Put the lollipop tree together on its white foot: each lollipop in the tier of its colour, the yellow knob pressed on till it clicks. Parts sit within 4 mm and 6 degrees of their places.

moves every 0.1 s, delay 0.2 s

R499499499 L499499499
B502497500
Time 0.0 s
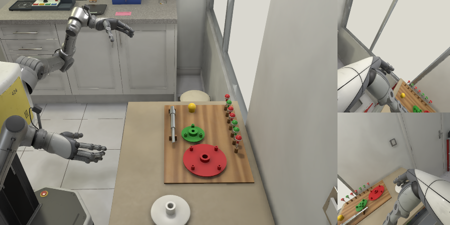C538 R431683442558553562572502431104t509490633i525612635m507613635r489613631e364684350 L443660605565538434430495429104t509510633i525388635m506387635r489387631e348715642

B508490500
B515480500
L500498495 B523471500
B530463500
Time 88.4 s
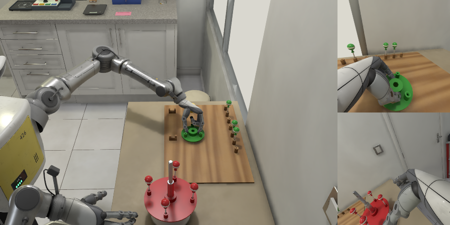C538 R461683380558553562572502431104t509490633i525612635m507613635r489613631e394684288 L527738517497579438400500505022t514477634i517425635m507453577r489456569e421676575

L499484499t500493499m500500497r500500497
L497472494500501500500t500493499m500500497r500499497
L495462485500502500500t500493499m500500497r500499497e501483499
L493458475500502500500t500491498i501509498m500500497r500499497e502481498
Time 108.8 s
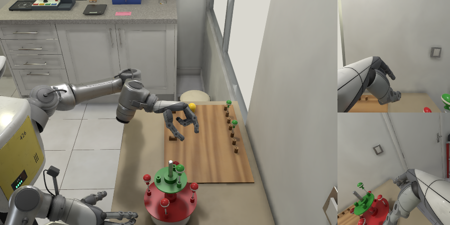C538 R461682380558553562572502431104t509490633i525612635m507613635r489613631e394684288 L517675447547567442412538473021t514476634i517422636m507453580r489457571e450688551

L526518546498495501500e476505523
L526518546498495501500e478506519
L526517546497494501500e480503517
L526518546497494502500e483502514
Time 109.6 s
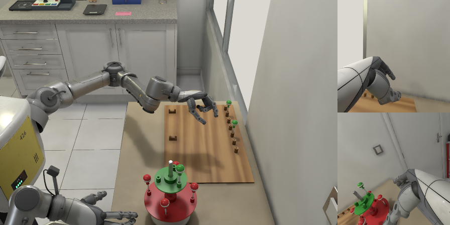C538 R461683380558553562572502431104t509490633i525612635m507613635r489613631e394684288 L540691487552565445415531458021t514476634i517422636m507453580r489457571e432691567

L526518545498494501500e496503502
L525518545498494501500
L526519544498494501500
L528525534498494501500
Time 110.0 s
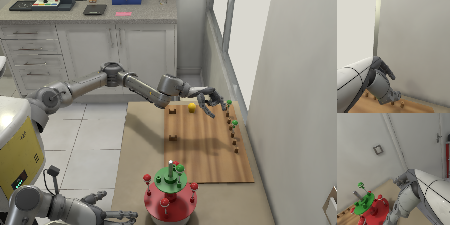C538 R461683380558553562572502431104t509490633i525612635m507613635r489613631e394684288 L552699506555565447418528450021t514476634i517422636m507453580r489457571e430692568

L528530522498494501500
L523529506498495501500
L516524495499496501500
L507513492
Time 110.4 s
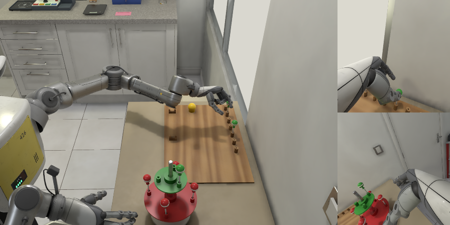C538 R461683380558553562572502431104t509490633i525612635m507613635r489613631e394684288 L564711520557564449421524443021t514476634i517422636m507453580r489457571e434699563

hold
hold
hold
hold
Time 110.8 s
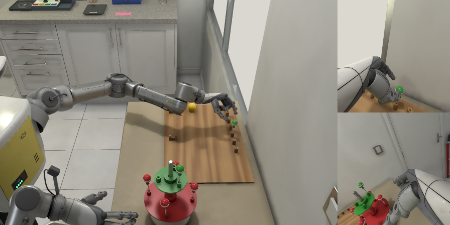C538 R461683380558553562572502431104t509490633i525612635m507613635r489613631e394684288 L567716518558564450423524441021t514476634i517422636m507453580r489457571e436703561

hold
L499498498
L499498498
L499498498
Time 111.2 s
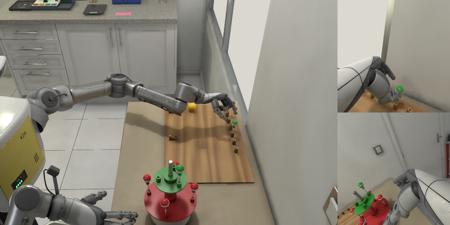C538 R461683380558553562572502431104t509490633i525612635m507613635r489613631e394684288 L567716518558564450423524441021t514476634i517422636m507453580r489457571e436703560

hold
hold
hold
L503505497
L507512494
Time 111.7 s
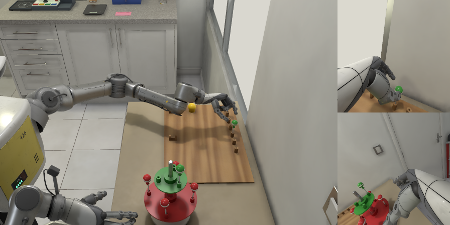C538 R461683380558553562572502431104t509490633i525612635m507613635r489613631e394684288 L567716517558564450423524441021t514476634i517422636m507453580r489457571e436703560

L509516492
L509516492e509511486
L505509494e507505491
hold
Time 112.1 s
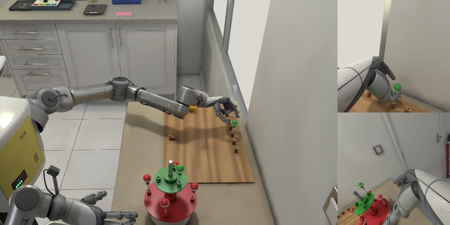C538 R462683380558553562572502431104t509490633i525612635m507613635r489613631e394684288 L571721515558564450423524441021t514476634i517422636m507453580r489457571e439707556

L498498500
hold
hold
hold
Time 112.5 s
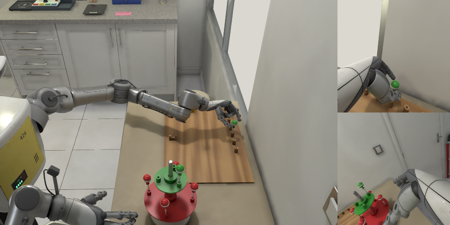C538 R461683380558553562572502431104t509490633i525612635m507613635r489613631e394684288 L572723514558564450423524441021t514476634i517422636m507453580r489457571e440708555

Lt500497500i499504500
Lt501496500i500505500
Lt501496500i500506500
Lt501496500i500506499
Li500506500
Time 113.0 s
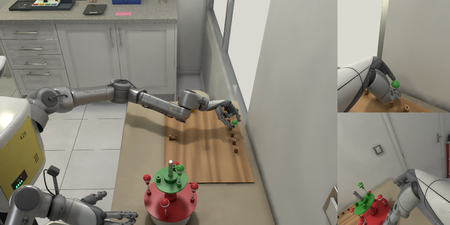C538 R461683380558553562572502431104t509490633i525612635m507613635r489613631e394684288 L572723514558564450423524441015t515472634i517427636m507453580r489457571e440708555

Lt501497500i500505500
Lt500499499i500502499
Lt501493498i501506497m500500498r500500498
Lt501488497i502511496m500500496r500500497
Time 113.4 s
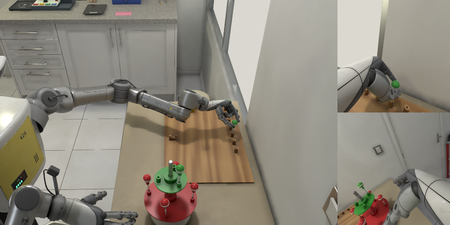C538 R461683380558553562572502431104t509490633i525612635m507613635r489613631e394684288 L572723514558564450423524441012t515471634i517431636m507453580r489457571e440708555

Lt501487497i502512497r500500497
L499494500t501487497m500500497r500500497
L499485500t501487497i501512497m500500497r500500497
L498473499t501486497i501513496m500500497r500500497
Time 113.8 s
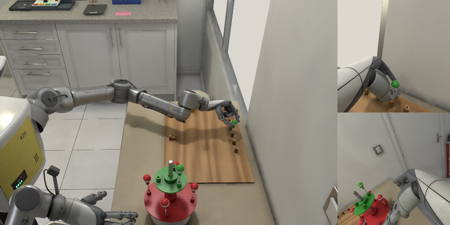C538 R461683380558553562572502431104t509490633i525612635m507613635r489613631e394684288 L572723514558564450423524441010t515469634i517432635m507453576r489457567e440707555

L496462497t501486497i501514496m500500497r500499497
L490460489500503500500t501486496m500500497r500499497
L479463475500508500500t501486496m500500497r500499497e497476511
L470470465500512500500t501486496i503515495m500500497e495477512
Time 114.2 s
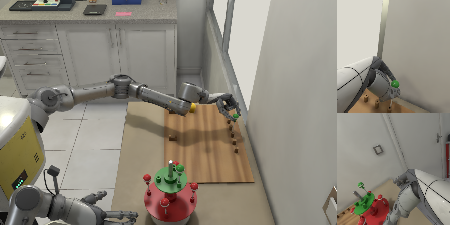C538 R461683380558553562572502431104t509490633i525612635m507613635r489613631e394684288 L570709512557564449422524442010t515468634i516432635m507453572r489456563e440700558

L467472461500513500500t501486496m500499497r500499498e493481511
L467474460500514500500t501486496e496481508
L467474459499514500500t501486496m500499499r500498499e495481508
L466474460499514500500t501486496
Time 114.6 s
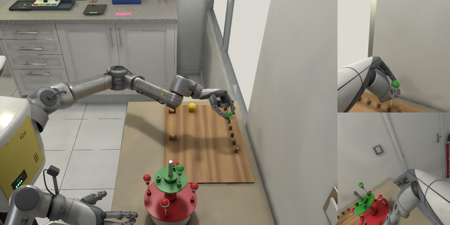C538 R461683380558553562572502431104t509490633i525612635m507613635r489613631e394684288 L557698496548564440413524457010t515468634i517432635m507452568r489455561e437691563

L466475460500514500500t501486496
L467474460500514500500t501486496
L467474459500514501500t501486496
L466474459500514501500t501486496
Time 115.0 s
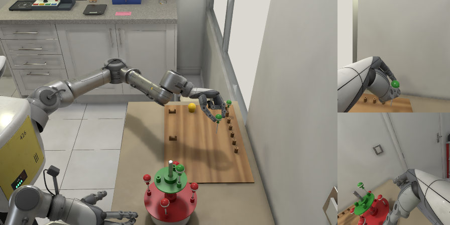C538 R461683380558553562572502431104t509490633i525612635m507613635r489613631e394684288 L543687479536564432407524474010t515468634i517432635m507452568r489453560e436684565

L466474460500514500500t501486496
L467474460499514500500t501486496e507485495
L467474459499514500500t501486496e509484493
L467474459499514500500t501486496
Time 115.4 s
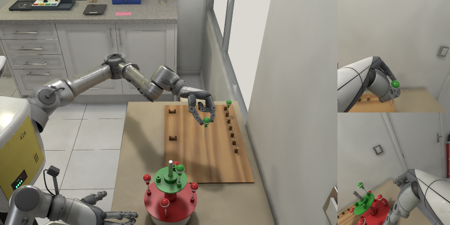C538 R461683380558553562572502431104t509490633i525612635m507613635r489613631e394684288 L527675460520564425403524495010t515468634i517432635m507452568r489453560e438677564

L467476459500514500500t501486496
L467477459500514500500t501486496
L465481457500514500500t501486496
L465486457499514500500t501486496
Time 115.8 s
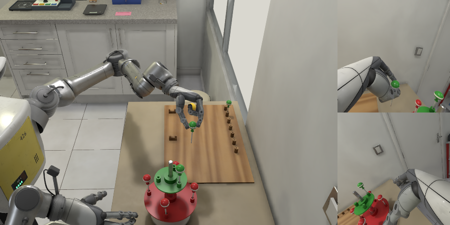C538 R461683380558553562572502431104t509490633i525612635m507613635r489613631e394684288 L514667444506564423404524512010t515468634i517432635m507452568r489453560e444672559

L464491456499514500500t501486496
L465495456500513500500t501486496e521501477
L464497456500513500500e521501475
L469503463499511500500e517505478
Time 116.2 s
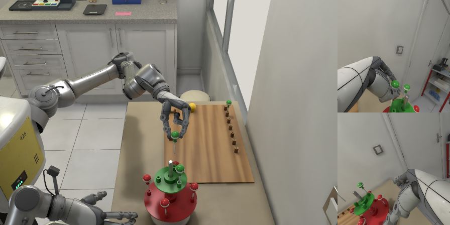C538 R461683380558553562572502431104t509490633i525612635m507613635r489613631e394684288 L499663426491564423408524530010t515468634i517432635m507452568r489453560e452671551

L478513475499508500500
L488515487500505500500
L495512496500502500500
R499499501 L498507500
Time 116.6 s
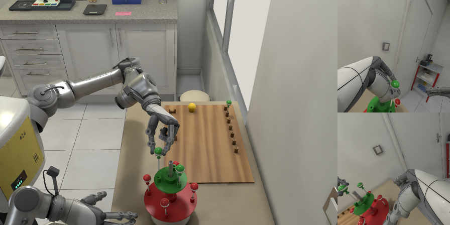C538 R461683380558553562572502431104t509490633i525612635m507613635r489613631e394684288 L489667414482563425412524541010t515468634i517432635m507452568r489453560e457674544

hold
hold
hold
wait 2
L499499502
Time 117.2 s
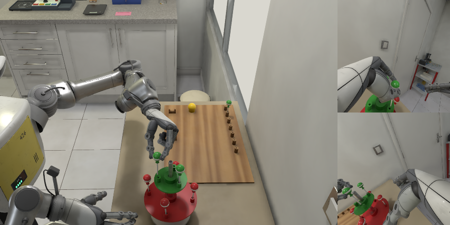C538 R461683380558553562572502431104t509490633i525612635m507613635r489613631e394684288 L489669414481563425412524542010t515468634i517432635m507452568r489453560e457676544

hold
hold
hold
L498504499500500498500
L498509498501500497500
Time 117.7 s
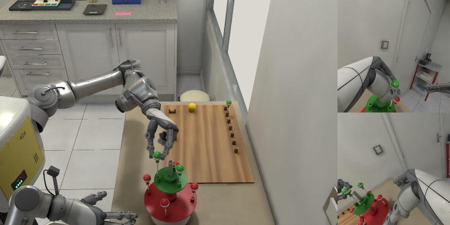C538 R461683380558553562572502431104t509490633i525612635m507613635r489613631e394684288 L489669414482563425412524542010t515468634i517432635m507452568r489453560e457676544

L499512499
L499511500
L499512501
L499512501
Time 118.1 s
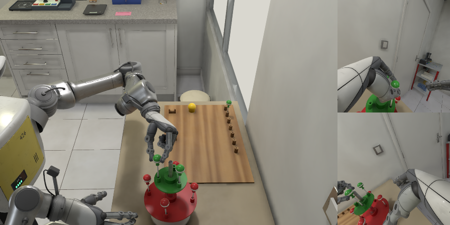C538 R461683380558553562572502431104t509490633i525612635m507613635r489613631e394684288 L489673414483564425413526542010t515468634i517432635m507452568r489453560e457680544

L499508500
hold
hold
hold
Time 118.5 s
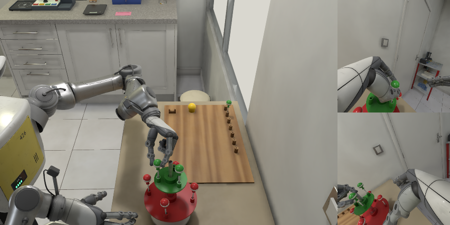C538 R461683380558553562572502431104t509490633i525612635m507613635r489613631e394684288 L489677414483564425413526542010t515468634i517432635m507452568r489453560e456682544

hold
hold
Li501513496
Lt501494499i500506499
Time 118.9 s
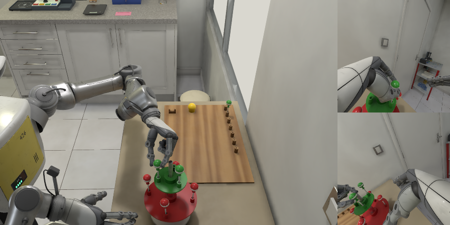C538 R461683380558553562572502431104t509490633i525612635m507613635r489613631e394684288 L489677414483564425413526542010t515468634i517432635m507452568r489453560e456682544

Lt500501500i501500500
Li501500500
Lt500501500i500500499
Li500499500
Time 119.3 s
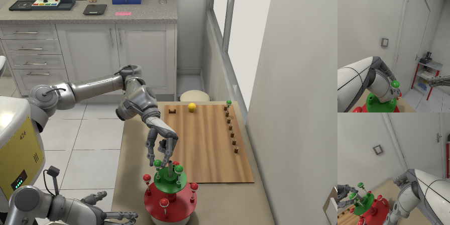C538 R461683380558553562572502431104t509490633i525612635m507613635r489613631e394684288 L489677414483564425413526542012t515470634i517431636m507452568r489453560e456682544

Lt500501500i500498500
Lt499505500i500494500m500500502r500501502
Li499494500m500501506r500502505
Lm500500506r500501506
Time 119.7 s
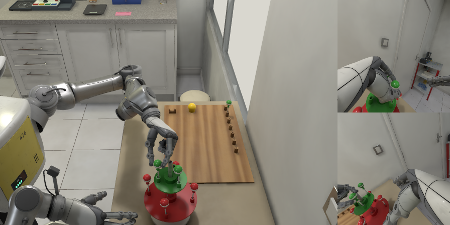C538 R461683380558553562572502431104t509490633i525612635m507613635r489613631e394684288 L489677414483564425413526542014t515471634i517429635m507452568r489453560e456682544

L499499501m500500507r500501506
L500493506m500500506r500501505
L501484512m500501504r500502504
L503474520m500500502r500501503
